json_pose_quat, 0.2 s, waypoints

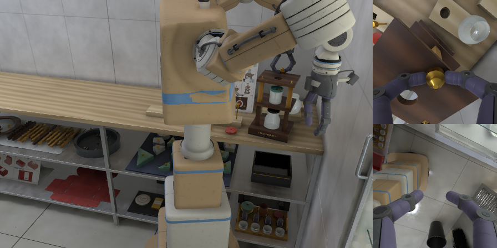R 265 -331 421, 0 0 -100, 3 -100 0, 33, tips 0 -25 146, 0 24 147. L 439 391 285, 0 0 -100, 96 28 0, 20, tips 0 19 130, 0 -17 130. Base. Camera -110 -1034 838, 6 87 -49, 100 -7 0
{"right": {"position": [0.265, -0.331, 0.421], "rotation": [0.002, -1.000, -0.017, -0.001], "gripper": 0.033, "thumb": [0.000, -0.025, 0.146], "index": [0.000, 0.024, 0.147]}, "left": {"position": [0.439, 0.391, 0.285], "rotation": [0.000, 0.601, 0.799, -0.001], "gripper": 0.020, "thumb": [0.000, 0.019, 0.130], "index": [0.000, -0.017, 0.130]}, "base": [0.000, 0.000, 0.000]}

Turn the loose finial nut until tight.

{"right": {"thumb": [0.000, -0.026, 0.146]}, "left": {"position": [0.439, 0.392, 0.286], "rotation": [0.001, 0.791, 0.612, 0.000], "gripper": 0.005, "thumb": [0.000, 0.014, 0.127], "index": [0.000, -0.009, 0.126]}}
